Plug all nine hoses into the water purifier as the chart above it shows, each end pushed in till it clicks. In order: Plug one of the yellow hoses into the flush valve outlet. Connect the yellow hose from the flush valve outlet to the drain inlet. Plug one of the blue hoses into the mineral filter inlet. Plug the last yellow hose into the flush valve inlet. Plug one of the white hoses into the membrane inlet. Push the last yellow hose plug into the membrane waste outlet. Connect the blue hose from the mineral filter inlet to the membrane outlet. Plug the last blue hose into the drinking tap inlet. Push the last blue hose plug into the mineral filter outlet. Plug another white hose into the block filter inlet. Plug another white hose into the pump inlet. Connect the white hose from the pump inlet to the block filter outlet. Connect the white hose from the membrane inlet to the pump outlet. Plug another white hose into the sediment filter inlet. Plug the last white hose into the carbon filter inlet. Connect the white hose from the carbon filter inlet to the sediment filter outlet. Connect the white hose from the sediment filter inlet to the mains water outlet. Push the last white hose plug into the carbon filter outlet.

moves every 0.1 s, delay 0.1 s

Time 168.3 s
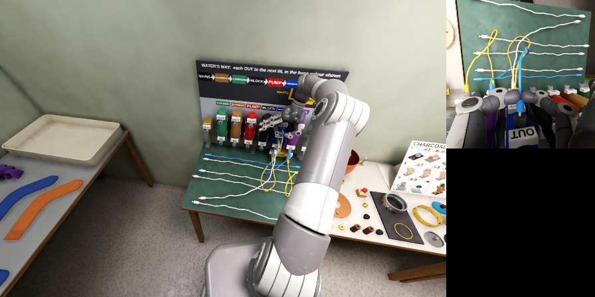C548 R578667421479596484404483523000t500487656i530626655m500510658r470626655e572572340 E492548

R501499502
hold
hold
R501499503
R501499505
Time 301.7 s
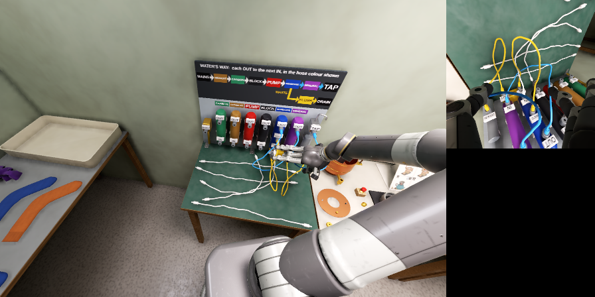C548 R588676382468587537412458524112t500431676i530624657m500567678r470623659e598551283 E492548

R496482499499498497500
R497487500
R498492501500499499500
R500496500t500501500
hold
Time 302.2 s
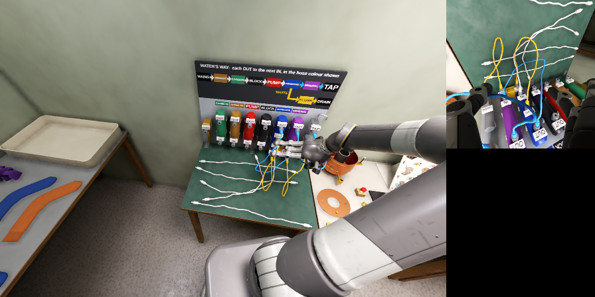C548 R586668381471589535410462522113t500430676i530624657m500567678r470623659e591545281 E492548

hold
Rt500501499
hold
hold
hold
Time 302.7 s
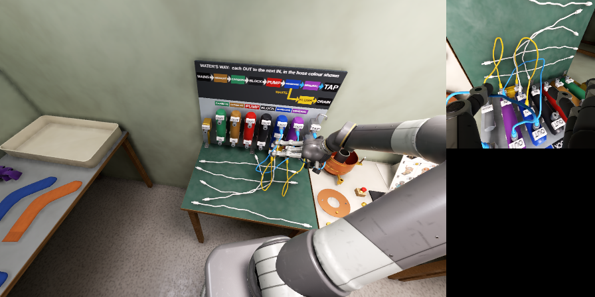C548 R586668381471589535410462522112t500432676i530624657m500567678r470623659e591544281 E492548

hold
hold
hold
hold
hold
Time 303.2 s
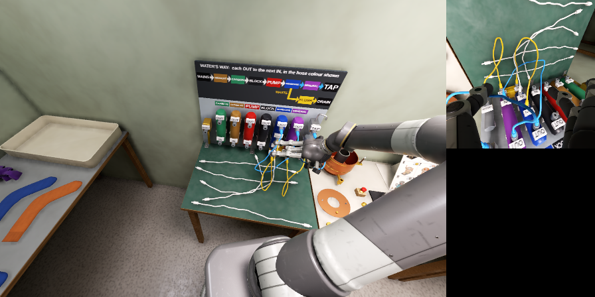C548 R586668381471589535410462522112t500432676i530624657m500567678r470623659e591545281 E492548

R498500491499500499500t500499500
R496500481
R494499472498499498500
R493498467497499496500
R491496466496498495500
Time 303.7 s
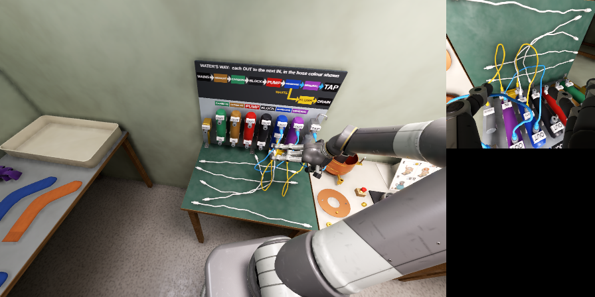C548 R584668374473590533409464522113t500431676i530624657m500567678r470623659e587541277 E492548

R488495468495496494500
R490495475495496495500e466483498
R493497484496498496500e471487503
R497498493498499498500e483493503
R499499497
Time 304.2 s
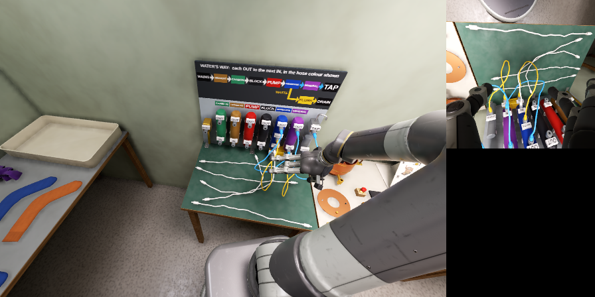C548 R580666359481595526405475520113t500431676i530624657m500567678r470623659e570532273 E492548

hold
R500500500
hold
hold
hold
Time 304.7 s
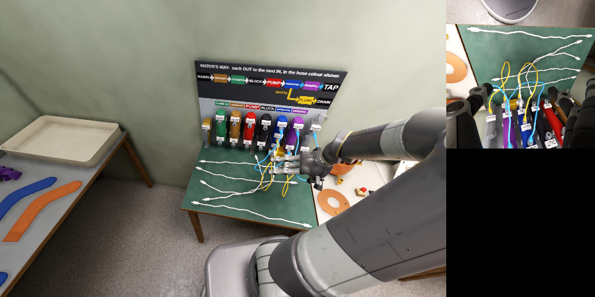C548 R579666358481595525405476520113t500431676i530624657m500567678r470623659e568532274 E492548

hold
hold
hold
hold
hold
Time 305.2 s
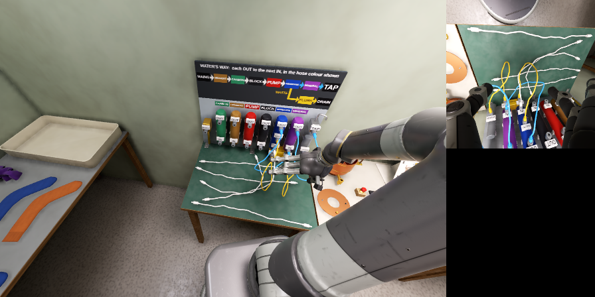C548 R579666358481595525405475520113t500431676i530624657m500567678r470623659e568532274 E492548

hold
hold
hold
hold
hold
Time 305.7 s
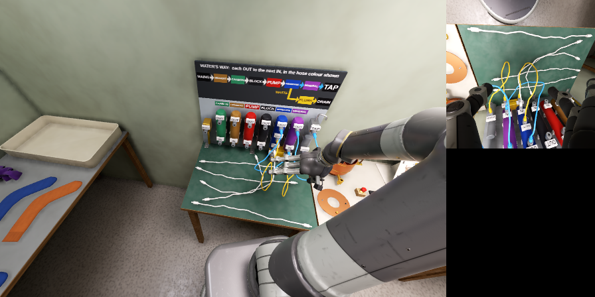C548 R579666358481595525405475520113t500431676i530624657m500567678r470623659e568532274 E492548

R487502502499496499500t500507500m500493500r500502498
R472504505499493498500t500512500m500488500
R459506507500490497500m500488500
R452506508500488497500t500508500m500488500
R449507508499487497500t500505500m500488497
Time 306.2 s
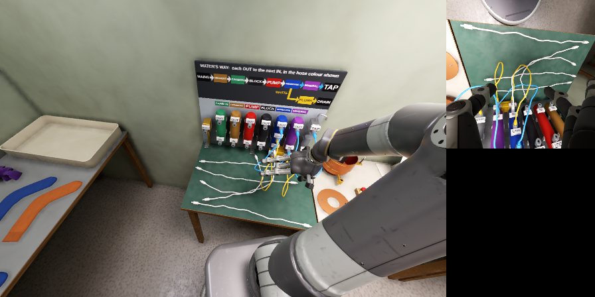C548 R569667360481596523403478511094t500440676i530624657m500557678r470622659e566531277 E492548

R449507509499487497500t500505500m500488493
R449508509500486498500t500507500m500487487
R450508509500486498500t500508499m500487485
R455513510500487498500t500512491m500489490e504508528
R460519513500487499500t500512487m500490495e509513535
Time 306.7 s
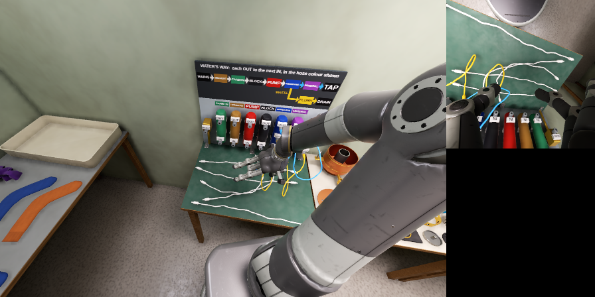C548 R541672365482597517402484486064t500448676i530624657m500536665r470622660e561531287 E492548

R463523514500486500500t500513484
R464525515500486500500t500511489m500494500
R462526515500486499500t500508494m500495500
R461527516501485499500t500505498
R460528516501485499500t500504500
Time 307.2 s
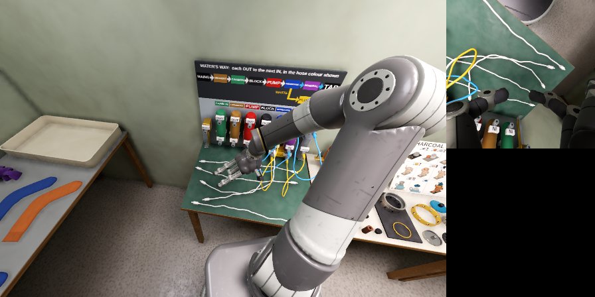C548 R519684372480597511409486461034t500467658i530624657m500525660r470622660e563540310 E492548

R460529516501485499500t500504501
R459529516501484499500
R459528516501484499500t500505500i500498501m500495498r500502498
R460528516501485499500t500503500i500501500m500500499r500503497
R461528516501485500500t500502499i500500501m500496498r500502498
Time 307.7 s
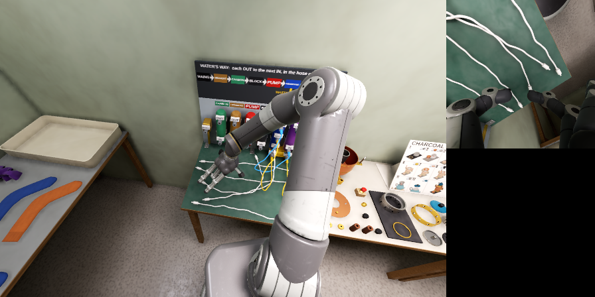C548 R497701381479598505425487435026t500473658i530624658m500522660r470622660e553555333 E492548

R460528516501485500500t500501500i500502499m500502501r500505496
R460528516501485499500
R465524514501487499500r500503497
R476517510501491500500
R487509506501494501500
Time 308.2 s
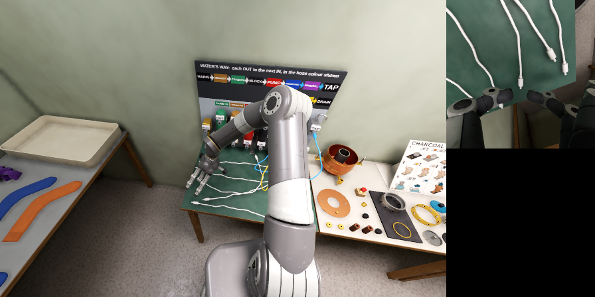C548 R476716389480598499446489417024t500475658i530625657m500522660r470625657e541574349 E492548

R494504503
R497501501501499500500
R499500501
hold
R501500500
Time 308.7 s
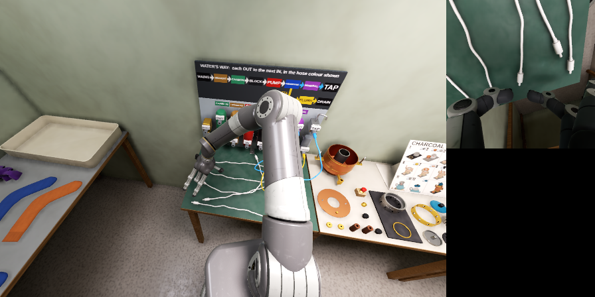C548 R471719391480598499451489413024t500475658i530625657m500522660r470624657e538578352 E492548

hold
hold
hold
R501510497500501500500
R502520494500502500500
R502524493500502500500
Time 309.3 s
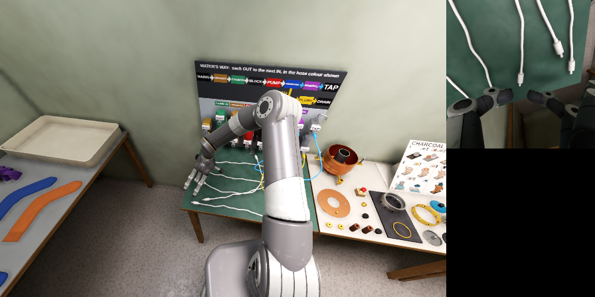C548 R472720391480598500450490414024t500475658i530625657m500522660r470624657e537578352 E492548

R502523495
R501520497
R501517499500501500500
R500513500
R500510499
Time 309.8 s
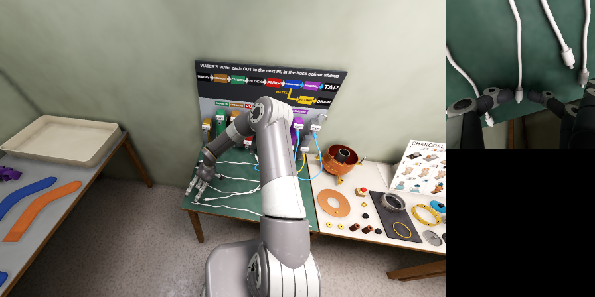C548 R472732389480598500448489415024t500475658i530625657m500522660r470624657e534585355 E492548

R500507499t500500501i500502498
hold
Rt500499503
Ri500498502
Rt500498504i500497503
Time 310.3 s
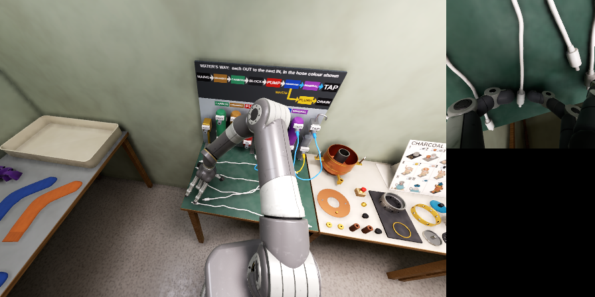C548 R472734389480598501448490415022t500477655i530628654m500522660r470624657e533586356 E492548

Ri500496503
Rt500501503i500496504m500496500
Rt500503502i500497503m500495500
Ri500498502m500495500
Rm500495500
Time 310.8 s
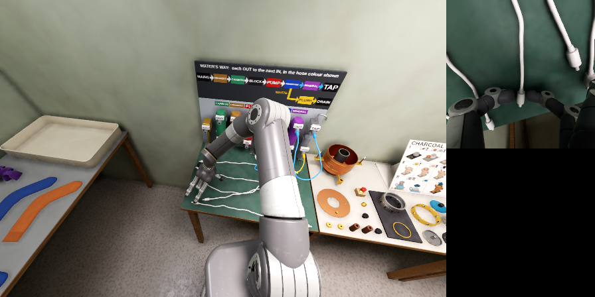C548 R472734390480598501448490415018t500478656i530627655m500519660r470624657e533586356 E492548

Rt500502502m500495500
Rt500502502m500495500
Rt500497502m500499500
Rt500504498i500497503m500489493r500497503
Rt500512494i500493506m500478485r500493506
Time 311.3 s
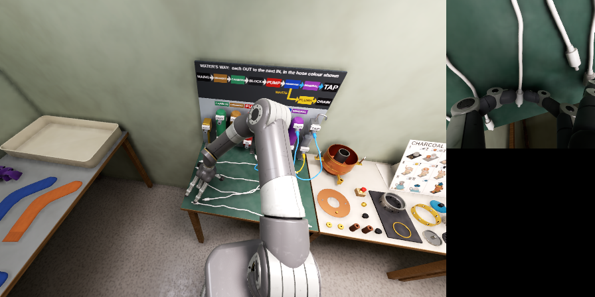C548 R472734389480598500448489415011t500480656i530626656m500514661r470624657e534586356 E492548

Rt500518491i500490509m500472479r500493506
Ri500491508m500474481r500492506
R500501499t500518491i500492507m500472482r500492506
R500497499i500490508m500472481r500492506
R500490500t500518490i500489509r500492505
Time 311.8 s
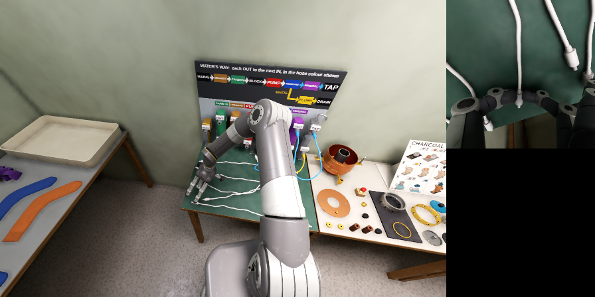C548 R472734389480598498448488415006t500482656i530624658m500512658r470615665e535587356 E492548

R501485500i500488509r500492505
R501486500i500492506r500492505
R500490500t500515491i500496503m500475483r500492505
R500494501t500512494i500497502m500480488r500491505
R500498500t500508496m500485492
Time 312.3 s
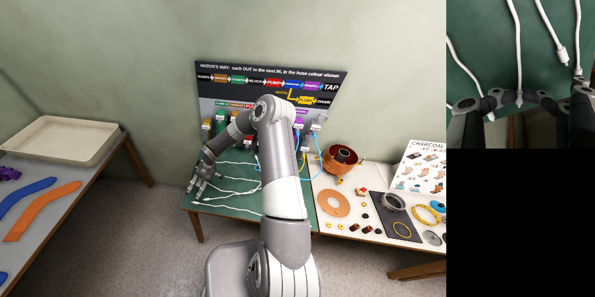C548 R472728389480598500448489415006t500482656i530607671m500512659r470602673e536582354 E492548

Rt500507497i500499500m500487493r500497501
Rt500508496i500501499
Ri500507495r500509494
Ri500508495r500519489
Rr500519488
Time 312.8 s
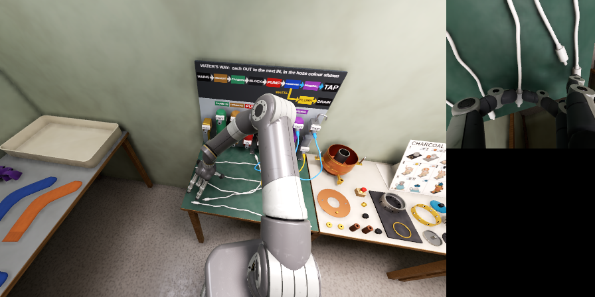C548 R472727389480598500448489415007t500482657i530602674m500512660r470598675e535581354 E492548

Ri500507495r500518487
Ri500508494r500513489
hold
Ri500507495
Ri500507495r500502498
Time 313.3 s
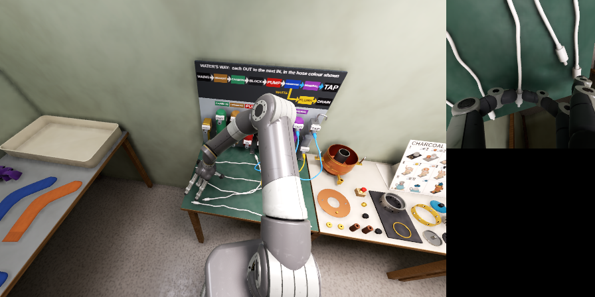C548 R472727389480598500448489415007t500482657i530611669m500512660r470624657e536581354 E492548

hold
hold
R497486501
R494471501499500499500
R492458502499500498500
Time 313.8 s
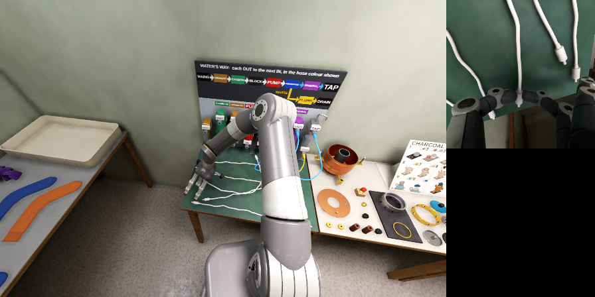C548 R472725388480598500448489415007t500482657i530616664m500512660r470626656e536580353 E492548

R492452504499502498500
R495448508499505499500
R500448510499508499500
R504448513499511499500
R505449515499512500500
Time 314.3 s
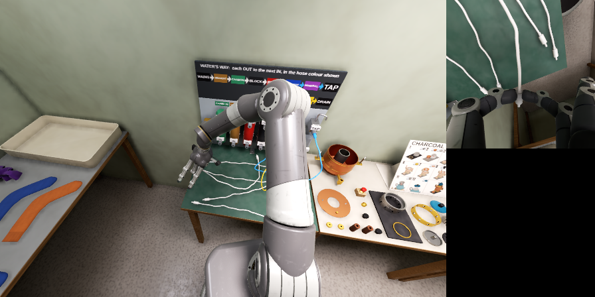C548 R469702391482598500443490418007t500482657i530616664m500512660r470626655e538565344 E492548

R507450517500514500500
R508450517500515500500
R508451517499514500500
R508451517499514500500
R508451517500514500500
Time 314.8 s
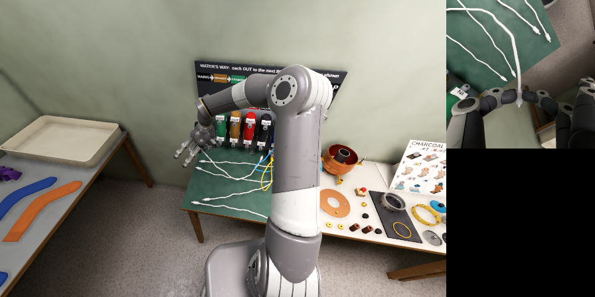C548 R473671401483598504423489437007t500482657i530616664m500512660r470626655e540552333 E492548

R508450516500514499500
R505449516500513499500
R501450515500512500500
R496450513499509500500
R492449511499506500500
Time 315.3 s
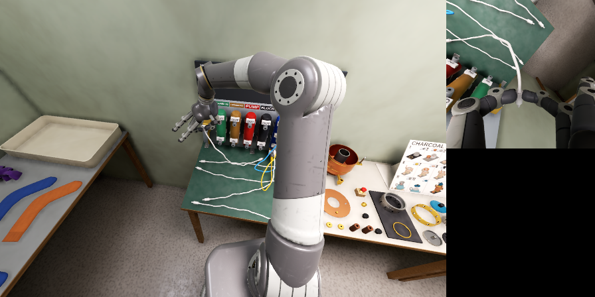C548 R476643410485598509409489459007t500482657i530616664m500512660r470626655e538545324 E492548

R486449508500503499500
R482451506500501499500
R480452505
R480452506500500500500
R483451505
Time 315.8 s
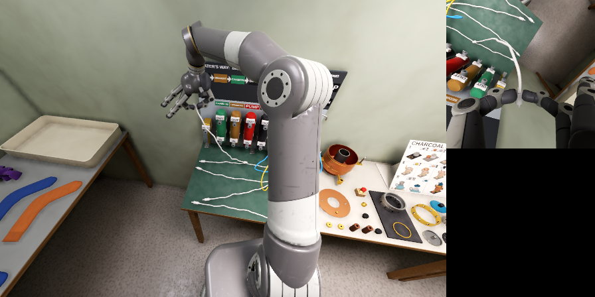C548 R469615414485599509407489464007t500482657i530616664m500512660r470626655e531545324 E492548

R490454503500502500500
R513475500500505500500
R537498496500507500500
R550513494500508500500
R550521493500508500500
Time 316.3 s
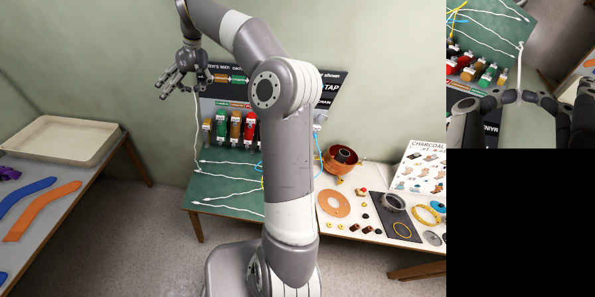C548 R471598415486598510405489471007t500482657i530616664m500512660r470626655e529543322 E492548

R547525493500507500500
R547525493499507500500
R548524493499508499500
R548524493500508499500e516493484
R547524493500507500500
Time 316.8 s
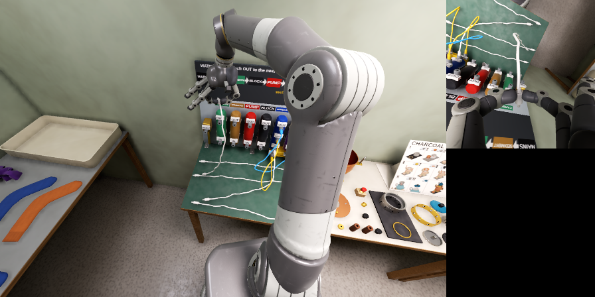C548 R498611411487598512402489485007t500482657i530616664m500512660r470626655e540536310 E492548

R547524492500507500500
R547524493500507500500
R547524493500507500500
R547524493499507499500
R547524493499508499500
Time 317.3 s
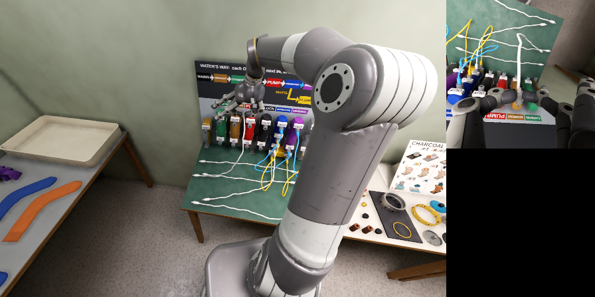C548 R524624407489598514401489498007t500482657i530616664m500512660r470626655e547533303 E492548

R546524493500508500500
R546525493500507500500
R543530493500508500500
R533536494500509500500
R512542495500510499500
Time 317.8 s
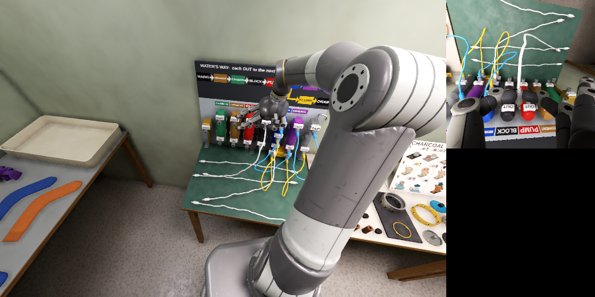C548 R549639403491598515402489513007t500482657i530616664m500512660r470626655e553534302 E492548

R491545497500510499500
R475545498500508499500
R467542500500507499500
R465541500501507499500
R464541501501507500500
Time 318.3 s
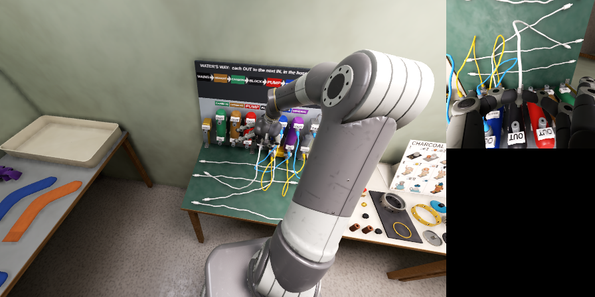C548 R544663402494599515405490530007t500482657i530616664m500512660r470626655e553538311 E492548

R466541503500505500500
R471542508500503500500
R480543518501499501500
R490542527501495502500
R503538533501492502500
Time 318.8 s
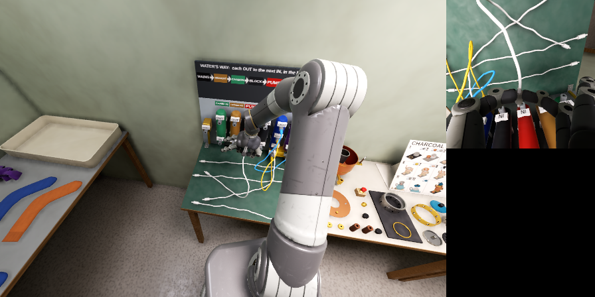C548 R529687406495599516408489537007t500482657i530616664m500512660r470626655e547548327 E492548

R513534536501489502500
R525531534501489503500
R535527528500491505500
R545520515500495506500
R550513502499498506500
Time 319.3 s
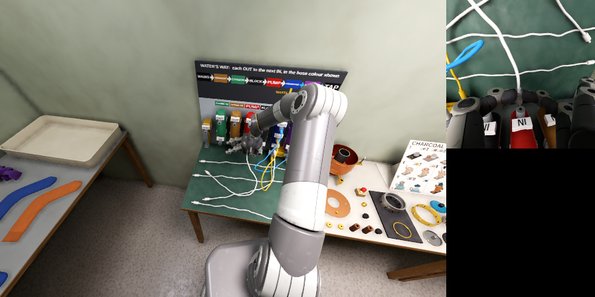C548 R537706423487598514403485521007t500482657i530616664m500512660r470626655e560570343 E492548

R539507497
R525504499
R512502500
R506501499500501500500
hold
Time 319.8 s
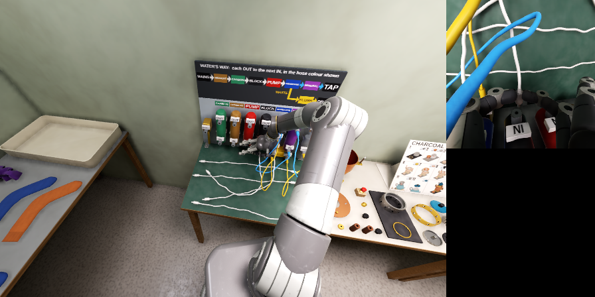C548 R555710424482598512404480519007t500482657i530616664m500512660r470626655e575577342 E492548

R502500500
hold
hold
hold
R500497504500499498500
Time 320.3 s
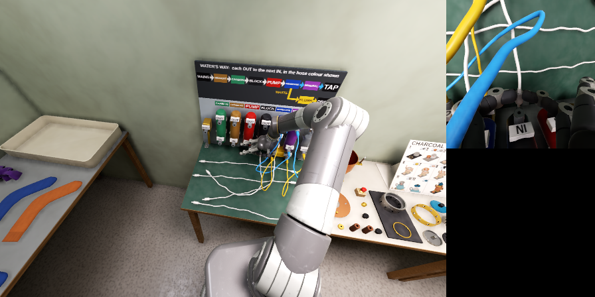C548 R555710424482598513404480520007t500482657i530616664m500512660r470626655e575577341 E492548

R501496507501499497500
R501497508
R501499506500500499500
R501501505
R500502505
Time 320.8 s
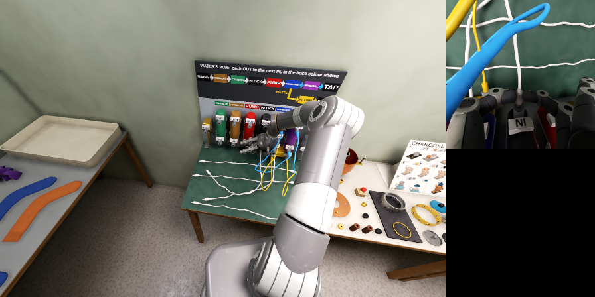C548 R556709427485598513403482519007t500482657i530616664m500512660r470626655e573577343 E492548

R500503503
R500502502
R500500503
R501499503
hold
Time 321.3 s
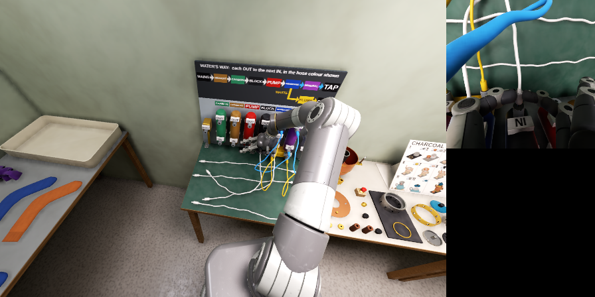C548 R556710429485598513403483519007t500482657i530616664m500512660r470626655e572579344 E492548

hold
R500500501
hold
hold
hold
R501499503
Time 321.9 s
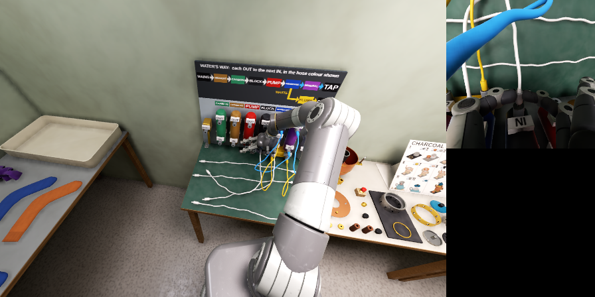C548 R556710429485598513403483519007t500482657i530616664m500512660r470626655e572579344 E492548

R501499504
R501499505
R501499507
R502499508
hold
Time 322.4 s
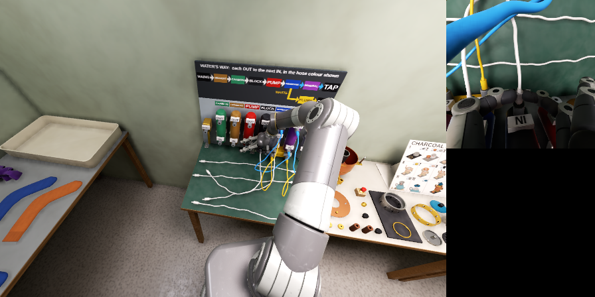C548 R557710430485598513403482519007t500482657i530616664m500512660r470626655e572580345 E492548

R501499505
hold
hold
R500499502t500504498i500504497m500493496
R500500500501499500500t500500501i500501500m500499500
R500502497506500499500t500498500i500499501m500501500
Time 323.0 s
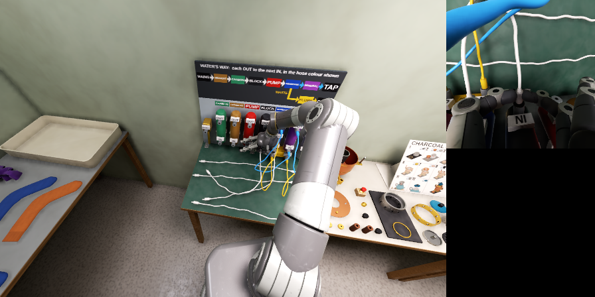C548 R557710430485598513403483519007t500482657i530617664m500512660r470626655e572580345 E492548

R500505495511501498500t500497500m500502500
R499506493513501498500t500496499m500503499
R499506493513501498500t500494500i500502498m500508499
R500503495508501498500i500505496m500508499r500499501
Rt500499501i500507494m500505500
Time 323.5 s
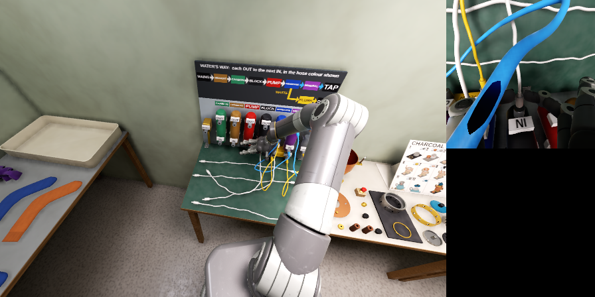C548 R556712428488594531403482517016t500477657i530617664m500516660r470626655e572574341 E492548

Rt500501501
Ri500503497
Rt500506500m500497500
Rm500496500
Rm500496500
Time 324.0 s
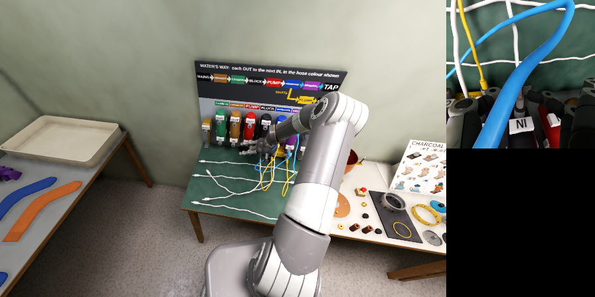C548 R556712427489594533403483517022t500476658i530622660m500521660r470625656e571572340 E492548

Rt500503500m500496500
Rt500503500m500496500
Rt500503500m500496500
Rt500501500m500496501
Rt500503497i500502498m500493496r500497503
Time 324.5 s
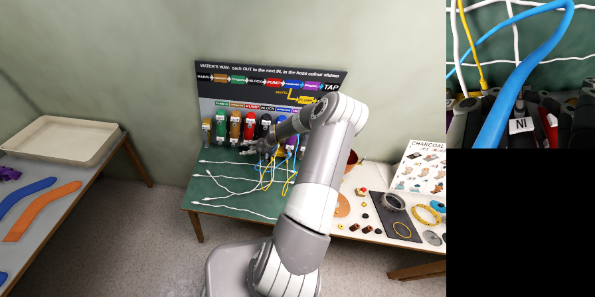C548 R556712427489594533403483517009t500482658i530621661m500515660r470625656e571572340 E492548

Rt500508494i500499501m500486491r500493506
Rt500506496i500494505m500490493r500493506
R500500501t500507497i500492506m500490495r500492506
R500499503t500506498i500492506m500492497r500492506
R501498505i500494504r500492506
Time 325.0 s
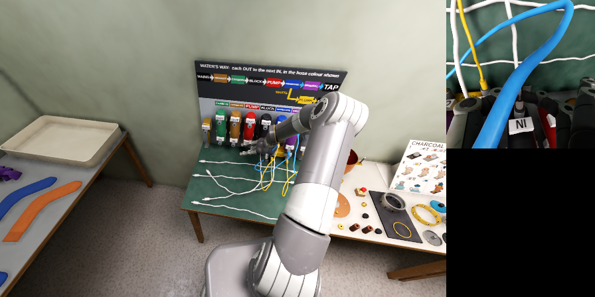C548 R556712427489594533403483517003t500484656i530615665m500510657r470618663e571572341 E492548

R501497508t500507497i500494504m500490495r500492505
R502496511t500508497i500495503m500489495r500492505
R503496514i500495503r500492505
R503496517i500496502m500488494r500492505
R504496520i500496502r500492504
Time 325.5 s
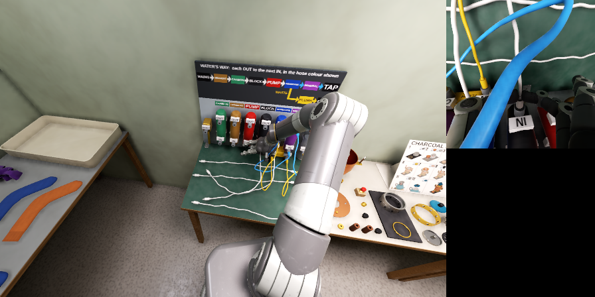C548 R557711429489594532403483517002t500485656i530606671m500511658r470605671e572573342 E492548

R504496522i500496502r500494503
R504495519t500507497i500495502m500489495
R504495518m500490495r500494503
R503497510i500496502
R501499502i500496502m500490496
